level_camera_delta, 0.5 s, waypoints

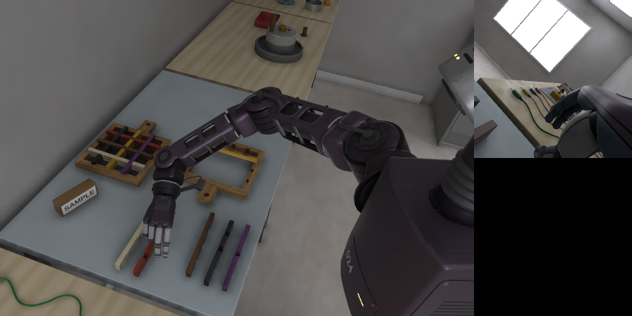R -89 729 486, -2 86 -51, -4 -51 -86, 30, tips 13 18 105, 20 60 105, 5 61 105, -8 34 55, -18 33 50. Base. Camera 1653, 7 67 74, 99 -10 0

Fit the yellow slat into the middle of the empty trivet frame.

R500500501t500500499i500499500m500500500l500500500 B479432463
